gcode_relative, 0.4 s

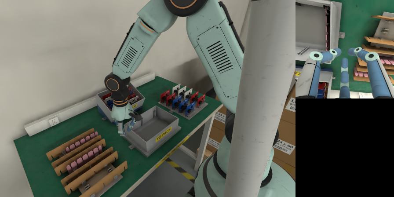R 380 140 114, 0 -2 -100, 39 92 -1, 20, tips 0 -18 146, 15 9 146, -15 9 147. Base. Camera -73 442 627, 59 -59 -54, -71 -70 -1

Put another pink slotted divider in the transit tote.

G91 G1 X12.7 Y42.0 Z-0.1 A0.1 B-0.5 C-16.1 S19.6
